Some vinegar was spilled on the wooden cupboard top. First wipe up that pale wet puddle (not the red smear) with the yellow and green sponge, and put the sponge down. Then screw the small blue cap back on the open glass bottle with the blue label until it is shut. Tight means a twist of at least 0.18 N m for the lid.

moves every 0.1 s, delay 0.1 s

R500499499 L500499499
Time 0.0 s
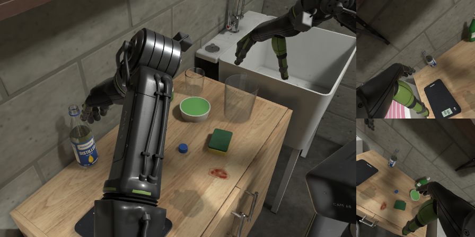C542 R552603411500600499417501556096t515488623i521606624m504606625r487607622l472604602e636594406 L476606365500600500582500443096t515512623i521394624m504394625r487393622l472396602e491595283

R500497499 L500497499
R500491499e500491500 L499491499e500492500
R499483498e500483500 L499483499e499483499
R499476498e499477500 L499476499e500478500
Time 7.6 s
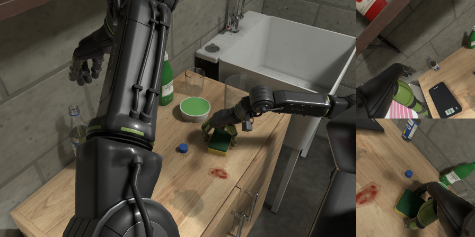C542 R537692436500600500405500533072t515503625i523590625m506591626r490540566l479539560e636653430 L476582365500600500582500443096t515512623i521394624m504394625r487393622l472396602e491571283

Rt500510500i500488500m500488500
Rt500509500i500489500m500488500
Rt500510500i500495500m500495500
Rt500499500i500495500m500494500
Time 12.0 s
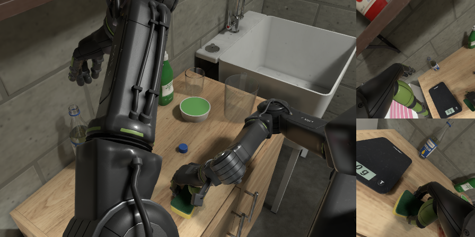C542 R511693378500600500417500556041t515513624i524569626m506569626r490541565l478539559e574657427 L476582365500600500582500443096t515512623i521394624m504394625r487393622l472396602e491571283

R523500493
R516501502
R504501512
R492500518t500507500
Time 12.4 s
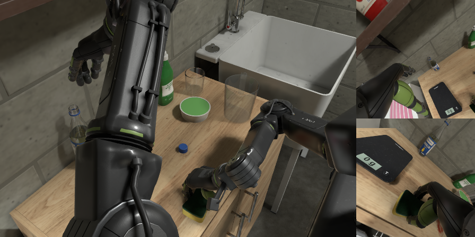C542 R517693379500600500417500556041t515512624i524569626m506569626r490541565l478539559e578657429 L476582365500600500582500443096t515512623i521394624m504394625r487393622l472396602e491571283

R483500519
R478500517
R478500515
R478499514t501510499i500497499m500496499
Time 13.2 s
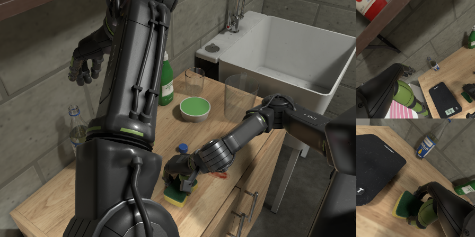C542 R503693388500600500417500556040t514512624i524568625m506568626r490541564l479539558e576654430 L476582365500600500582500443096t515512623i521394624m504394625r487393622l472396602e491571283

R519500481t501508500
R522501481
R523501482i499497500m500497499
R523501483r500500501l500500501
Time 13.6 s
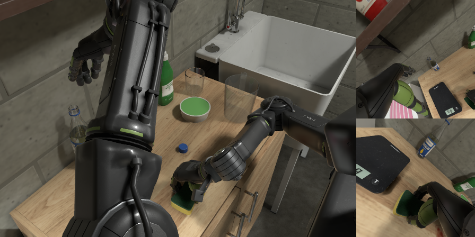C542 R511693381499600500417499556040t515513625i524569626m507569626r490541563l479539557e576655429 L476582365500600500582500443096t515512623i521394624m504394625r487393622l472396602e491571283

R522501484
R517501487t500506500
hold
R504501497
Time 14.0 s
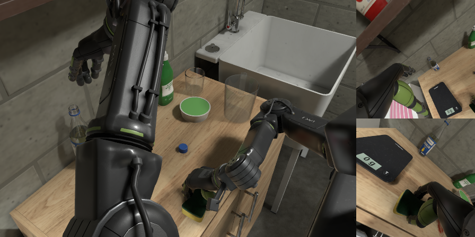C542 R517693377499600500417499556041t515513625i524570626m507569626r490541564l479539558e576657429 L476582365500600500582500443096t515512623i521394624m504394625r487393622l472396602e491571283

hold
hold
R502484498e493484503 L499503501503498500500
R503469500r500500501e491464509 L497508503505496500500
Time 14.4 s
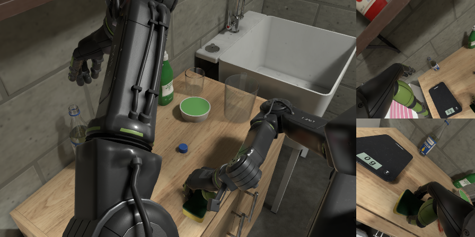C542 R518691377500600500417500556042t515513625i524569626m507569626r490541564l479539558e575654429 L475583365500600502583501444096t515512623i521394624m504394625r487393622l472396602e491572283

R505463513500499500500e508451518 L495513504508494500500
R510468528500497500500e532455521 L493516506510493500500
R515480539500495500500e554471521 L493518507510492501500
R518491545499494500500e566489515 L494519508511491501500
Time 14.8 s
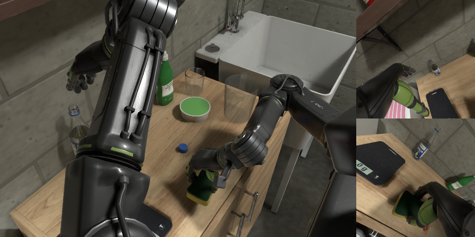C542 R521679387500600501415500553042t514512625i524569626m507569626r490541565l479539558e587637437 L472590369498599515588509454096t515512623i521394624m504394625r487393622l472396602e487575279

R519497548499493500500e570497508 L494519508511491500500
R518498549500493500500 L493518507511492500500
R518498548500494500500 L492519507511492500500
R518498547500494500500 L491520506511491500500
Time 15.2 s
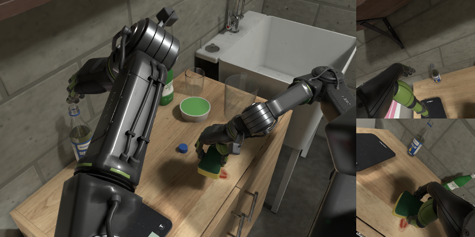C542 R529678409500600500410500544042t514512625i524569626m507569626r490541565l479539558e616635439 L469598373495595531593516467096t515512623i521394624m504394625r487393622l472396602e483579276

R517498547500494500500 L492519507511491500500
R517499547501494500500 L492519507511491501500e494506499
R517504544501494500500 L492519507511491501500e495506500
R515511537500495500500 L493519506511492500500e494508502
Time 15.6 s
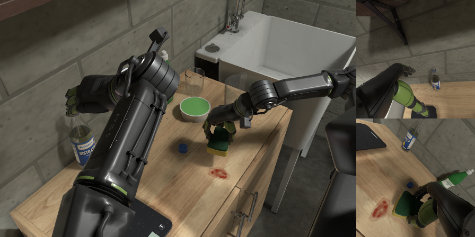C542 R535679429500600500406500535042t514512625i524569626m507569626r490541565l479539558e633631435 L465607377489589545596521483096t515512623i521394624m504394625r487393622l472396602e480583276

R510521523500497500500 L493517506510493500500
R504527511 L494514505509493500500
R502528503501499500500 L496511503506495500500
R501524500 L498507501504497500500
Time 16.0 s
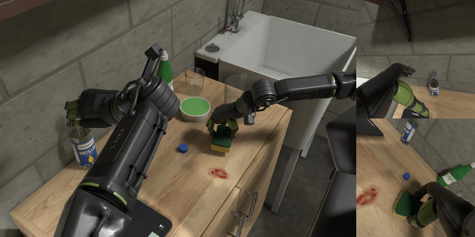C542 R538690436500600500405500532042t514512625i524569626m507569626r490541565l479539558e637633434 L462613381484582555597522495096t515512623i521394624m504394625r487393622l472396602e478586277

R501514498 L499502500
hold
hold
hold
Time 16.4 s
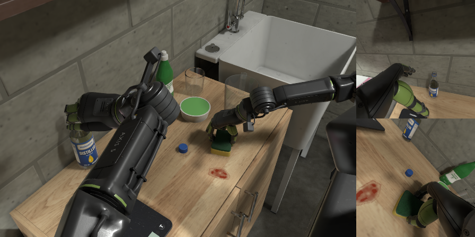C542 R538693436500600500405500532042t514512625i524569626m507569626r490541565l479539558e636633434 L462614381484581556598522497096t515512623i521394624m504394625r487393622l472396602e477587278

hold
hold
L500499497
L500498497
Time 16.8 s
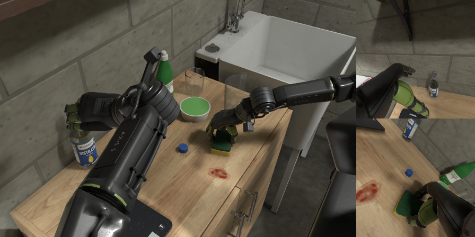C542 R538693436500600500405500532042t514512625i524569626m507569626r490541565l479539558e636633434 L462614381484581556598522497096t515512623i521394624m504394625r487393622l472396602e477587278

L500498497
hold
hold
R500499499
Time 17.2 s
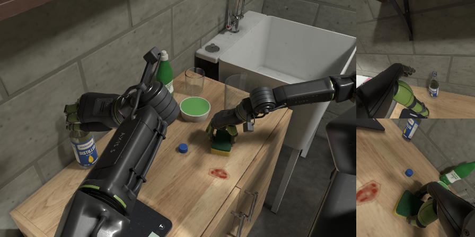C542 R538693436500600500405500532042t514512625i524569626m507569626r490541565l479539558e636633434 L462614381484581556598522497096t515512623i521394624m504394625r487393622l472396602e477587277

hold
hold
hold
L498505501504497501500
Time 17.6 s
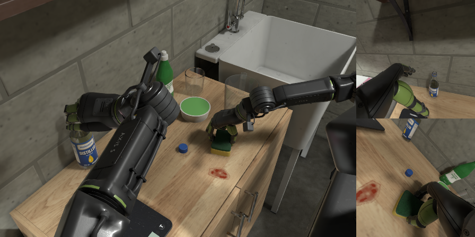C542 R538693437500600500405500532042t514512625i524569626m507569626r490541565l479539558e636633434 L462614381484581556598522497096t515512623i521394624m504394625r487393622l472396602e477587277

R500500498t501504500i500501500m500501500l500500501 L495513505508494501500
R500501498t501495500i500513501m500513501 L493521508511491500500
Rt501489500i500523500m500523500r500500501 L491525510514489500500
R500500498t500490500i500521499m499521499 L490528511515488501500
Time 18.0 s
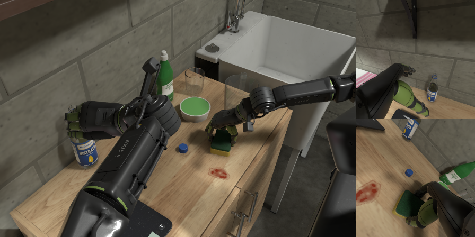C542 R538693436500600500405500532062t515505625i524582627m507582627r490541566l478539559e636633434 L458622385475572565597522512096t515512623i521394624m504394625r487393622l472396602e475592282

R500498498t500492499i500513498 L489527511515488501500e496518521
Rt500497499i500504499 L490527511515488501500e496522522
R500495499 L491526511515489501500e493536523
R500484499 L491528512515489500500e492547523
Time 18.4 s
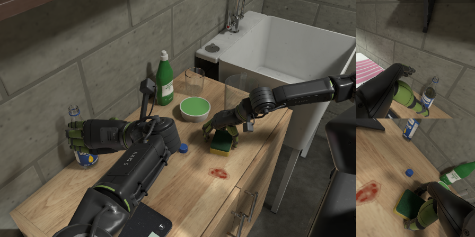C542 R538693436500600500405500532081t515499624i524594625m506595626r490541566l478539559e636633434 L453634391462556574592518533096t515512623i521394624m504394625r487393622l472396602e472603291

R498470498 L490528512516488500500e496550525
R490464497500499500500 L490527512516488501500e500552524
R479466495500497500500 L490527512515488501500e505550524
R465479494500494500500 L491526511514489501500
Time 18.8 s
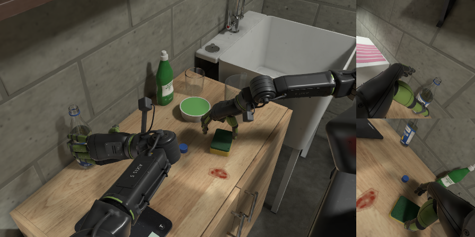C542 R533680436500600500405500530081t515499624i524594625m506595625r490541566l478539559e633632435 L448645397449538577585509553096t515512623i521394624m504394625r487393622l472396602e472625302

R456494492500493499500 L492523511513490501500e511547518
R452501491500493499500 L494516508510493501500e511545513
R454503491500493500500 L496513503506495500500e509530508
R463502493500494501500 L499504500e505513505
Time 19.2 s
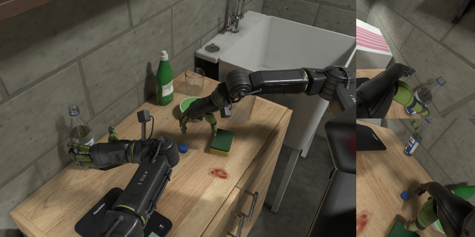C542 R513679432501600500402501520081t515499624i524594625m506595625r490541566l478539559e612635440 L444653401440527575578501563096t515512623i521394624m504394625r487393622l472396602e476641308

R474500494500496501500 L501499499501499500500e503506503
R486499496 Le501502501
hold
R500499500501500500500
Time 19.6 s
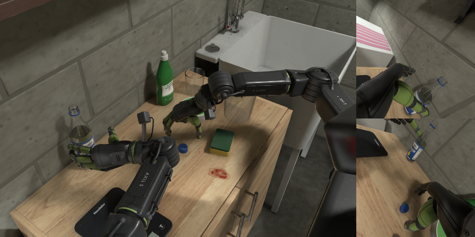C542 R506680431501600499401501516081t515499624i524594625m506595625r490541566l478539559e605636440 L445653401439526575577500563096t515512623i521394624m504394625r487393622l472396602e477643308

hold
R501500499t500508500i500494500m500494500 L499501500t500497501i500503501m500504500r500504500l500503501
R500503498t500514500i500488500m500488500 L494509507t500491502i500504501m500503500e507513506
R500507497t500514500i500488500m500488500 L489517515t500497501i500503501m500503500e513523510
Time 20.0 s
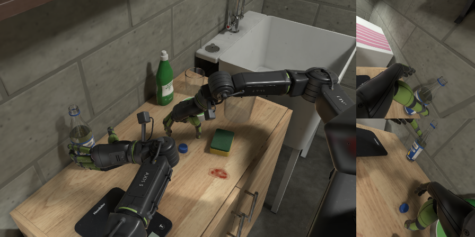C542 R506680431501600500401501516067t515506624i524588625m506589626r490541566l478539559e605636440 L443655402439526575577500563096t515508624i521397625m504397625r488397622l472399603e478645309

R499511497500500501500t500501500i500494500 L485524520501501500500e518527515
R500513498t500505500m500498499r500500499 L483526522e521525516
R500512498t500503500i500496500m501496500r500499500 L485525520l500499500e522519519
R500510498501499500500 L487522517
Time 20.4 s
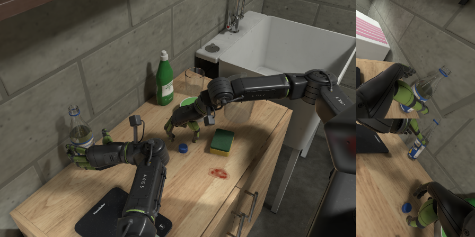C542 R506686430500600500401500516052t515514624i524581625m506581625r490540566l478539559e605638439 L436666412439526575578500563096t515508624i521398625m504397625r488397622l472398603e486655316

R500509498t500503500i500498500m500498500 L489518513
R500508498t501510499i500495499m500495499r500501498l501500498 L491514510
R500506498t500503500i500498500m500498500r500501500l501500500 L492512509l500501501
R500506499t500498500i500501500m500500501l500500501 L492511509500500501500e522504518
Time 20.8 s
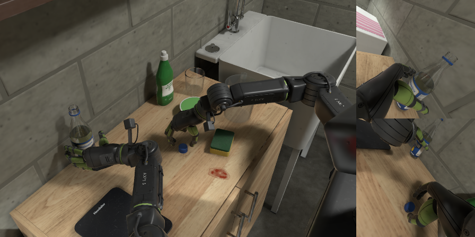C542 R506690430500600501401500515040t516520624i524576625m506576625r490540565l479539558e605640439 L432673417439526575578500563096t515508624i521398625m504398625r488397622l472398603e492656323

R500506499m500502501 L492510509e528506521
R501506499i500501500m500501500 L494511508e530503522
L497508504e521500515
hold
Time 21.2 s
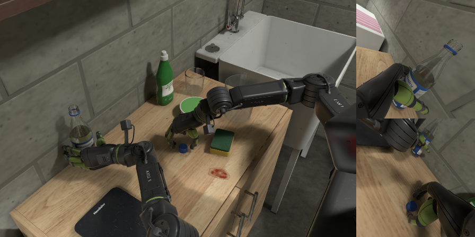C542 R506693430500600500401500515047t515516624i524578625m506578625r490541566l478539560e605641439 L429678421439526575578500563096t515508624i521398625m504398625r488397622l472399604e503657331

L501499497
hold
hold
hold
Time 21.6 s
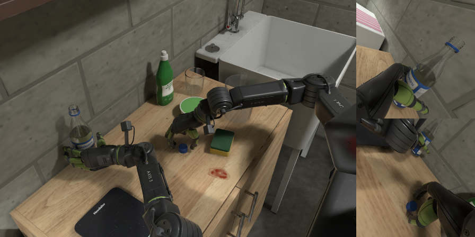C542 R506692430500600501401500515047t515516624i524578625m506578625r490541566l478539560e605641439 L429679421439525575578500563096t515508624i521398625m504398625r488397622l472399604e503658331

R500499499
L501497498
hold
hold
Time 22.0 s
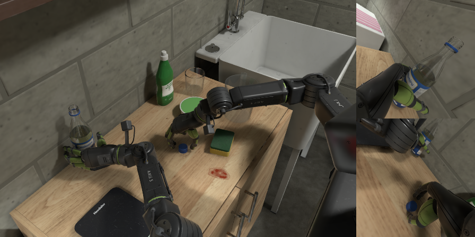C542 R506692430500600501401500515047t515516624i524578625m506578625r490541566l478539560e605641439 L429678421439525575578500563096t515508624i521398625m504398625r488397622l472399604e503658330

L501498498
hold
hold
R500500499
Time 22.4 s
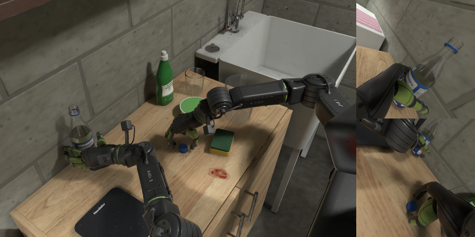C542 R506693430500600501401500515047t515516624i524578625m506578625r490541566l478539560e605641439 L429678421439525575578500563096t515508624i521398625m504398625r488397622l472399604e502658330

R500502499
R501504498
R501505498
R500505499
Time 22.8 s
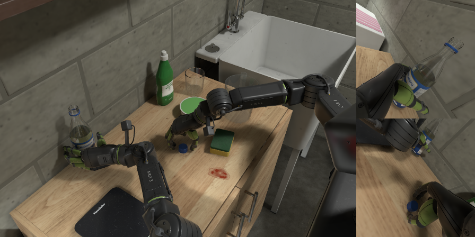C542 R506694430500600500401500515047t515516624i524578625m506578625r490541566l478539560e605642439 L429678421439525575578500563096t515508624i521398625m504398625r488397622l472399604e502658330

R500504499
R501499499
Ri500501500
hold
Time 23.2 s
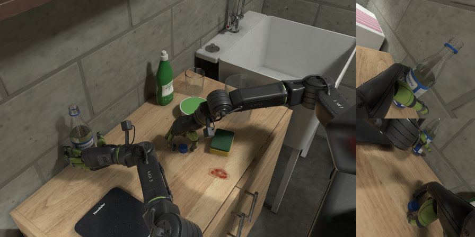C542 R506695430500600500401500515047t515516624i524577625m506578625r490541566l478539560e605642439 L429678421439525575578500563096t515508624i521398625m504398625r488397622l472399604e503658330

hold
hold
hold
R500497499
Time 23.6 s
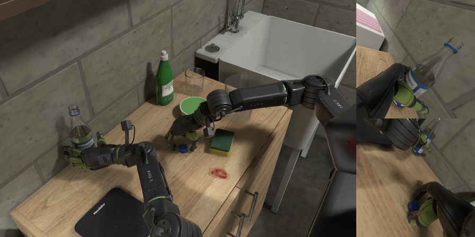C542 R506695430500600500401500515047t515516624i524578625m507578625r490541566l478539560e605642439 L429678421439525575578500563096t515508624i521398625m504398625r488397622l472399604e503658330

R500496499
hold
hold
R500498498
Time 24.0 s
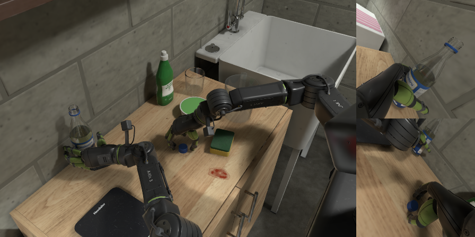C542 R506694430500600500401500515047t515516624i524578625m507578625r490541566l478539560e605642439 L429678421439525575578500563096t515508624i521398625m504398625r488397622l472399604e503658330

hold
hold
hold
hold
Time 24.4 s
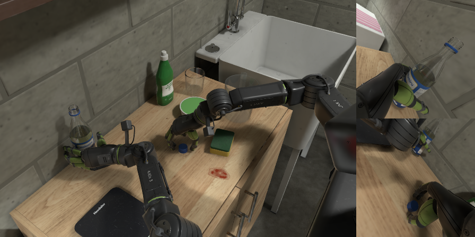C542 R506694430500600500401500515047t515516624i524578625m507578625r490541566l478539560e605642439 L429678421439525575578500563096t515508624i521398625m504398625r488397622l472399604e502658330

hold
R500498498
hold
hold
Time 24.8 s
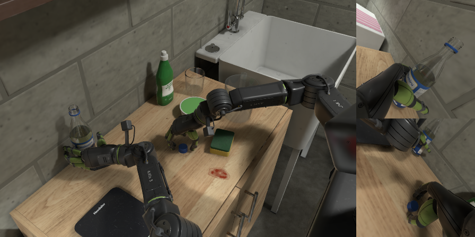C542 R505694430500600500401500515047t515516624i524578625m507578625r490541566l478539560e605641439 L429678421439525575578500563096t515508624i521398625m504398625r488397622l472399604e502658330

R500499499
Rt500505500i500496500m500495500 Lt500495500i500504500m500505500r500505500l500504502
hold
Ri500496500m500495500 Lt500496500i500504500m500505500r500505500
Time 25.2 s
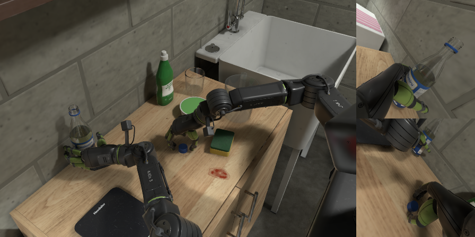C542 R505694430500600501401500515040t515519624i524575625m506574625r490541566l478539560e605642439 L429678421439525575578500563087t515504625i521402626m504401625r488401622l472402606e502658330

Rt500504500i500496500m500495500 Lt500496500i500504500m500505500r500505500l501502501
Ri500496500m500495500 Lt500495500i500504500m500505500r500505500l501502501
Rt500503500i500496500m500495500 Li500504500m500505500r500505500l500503501
Rt500503500i500496500m500495500 Lt500496500i500503500m500505500r500505500l500504502
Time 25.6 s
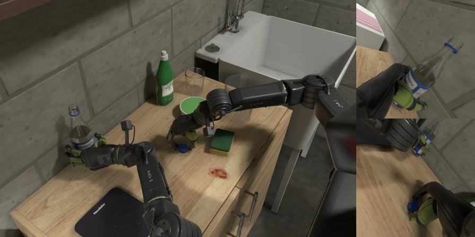C542 R505694430500600500401500515031t515523624i524570625m506568625r490541566l478539560e605642439 L429678421439525575578500563077t515499624i521407626m504407625r488407622l472405607e502658330

Rt500504500i500496500m500495500 Lt500495500i500504500m500505500r500505500l500502501
Rt500501500i500496500m500499500 Lm500505500r500505500l500510502
Rt500499500i500496500 Lt500496500i500503500m500505500r500505500l500507502
Ri500496500 Lt500496500i500504500m500505500r500505500l500506501
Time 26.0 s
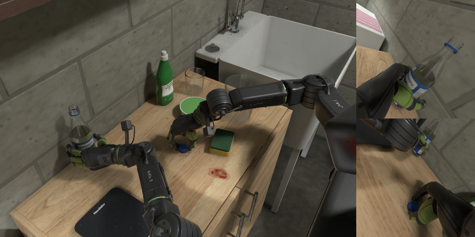C542 R505694430500600500401500515028t515523624i524566625m507566626r490541566l478539560e605642439 L429678421439525575578500563068t515495624i521410626m504413625r488412622l472413609e502658330

Rt500508498i500498499m500495498 Lt500496500m500505500r500499500l500499500
Rt501521495i499494498m499490496r500500497l501500497 Lt500496500i500504500m499500500r500499500l500499500
Rt501519496i499495498m499492497 Lt500496500i500504500m500499500
Rt502519495i499493498m499490496r500500497 Lt500496500i500504500
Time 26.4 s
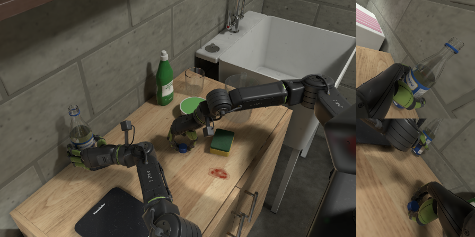C542 R505694430500600500401500515024t515526624i524564625m506565625r490541564l479539557e605642439 L429678421439525575578500563059t515489624i521415626m504414625r488413622l472413609e502658330

Rt502522493i498491497m500488495r500500497l501500497 Lt500496500i500499500
Rt502523493i498490497m500487495 Lt500496500
Rr500500497l500500498 Lt500496500
Rr499500497l500500498 Lt500497500i500499500
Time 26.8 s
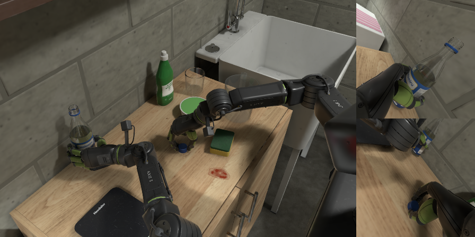C542 R505694430500600500401500515023t516526624i523564625m506565625r491540561l479539555e605642439 L429678421439525575578500563055t515485625i521414626m504414625r488412622l472413609e502658330

Rt501523493l500500498 Lt500497500
Rr500501497l500501498 Lt500495500i500503500m500502500r500501500
Lt501482496i500511499m500506499r500503500
Lt502470492i500518499m500510499r500505500l500501500
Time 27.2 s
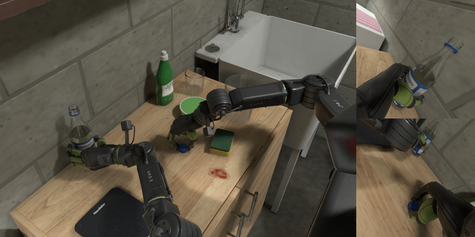C542 R505694430500600500401500515023t516526624i523564625m506565625r490541557l479540552e605642439 L429678421439525575578500563052t516482625i521416625m504414625r488412622l472412609e502658330

Rr499501499l500501499 Lt502467490i500518498m500511498r500506500l500502500
Lt502466490i499519498m500513498
Lt502466489r500506500l500503501
Rr500502499l500501499
